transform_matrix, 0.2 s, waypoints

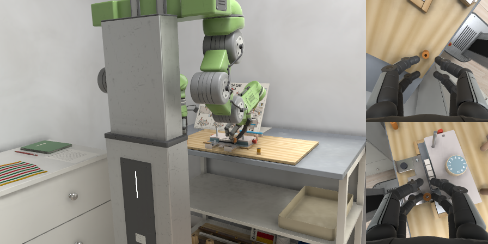R 448 -29 70, 14 50 -85, 97 -25 0, 13, tips 18 -14 146, 18 14 146, -18 15 147, -18 -15 147. L 391 223 63, 0 0 -100, -87 -50 0, 29, tips 18 23 147, 18 -22 147, -18 -22 146, -18 22 147. Base. Camera -973 -782 485, 79 58 -21, 58 -81 -5
right matrix: 0.214 0.967 0.135 0.448 0.826 -0.253 0.504 -0.029 0.522 0.004 -0.853 0.070; gripper: 0.013; thumb: 0.018 -0.014 0.146; index: 0.018 0.014 0.146; middle: -0.018 0.015 0.147; ring: -0.018 -0.015 0.147
left matrix: 0.498 -0.867 0.004 0.391 -0.867 -0.498 -0.003 0.223 0.005 -0.002 -1.000 0.063; gripper: 0.029; thumb: 0.018 0.023 0.147; index: 0.018 -0.022 0.147; middle: -0.018 -0.022 0.146; ring: -0.018 0.022 0.147
base: 0.000 0.000 0.000

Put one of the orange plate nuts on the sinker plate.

right matrix: 0.214 0.967 0.136 0.448 0.825 -0.253 0.504 -0.029 0.523 0.005 -0.853 0.067; index: 0.018 0.015 0.147; middle: -0.018 0.008 0.145; ring: -0.018 -0.009 0.145
left matrix: 0.498 -0.867 0.004 0.390 -0.867 -0.498 -0.003 0.222 0.005 -0.002 -1.000 0.063; gripper: 0.030; index: 0.018 -0.023 0.147; middle: -0.018 -0.022 0.147; ring: -0.018 0.023 0.147
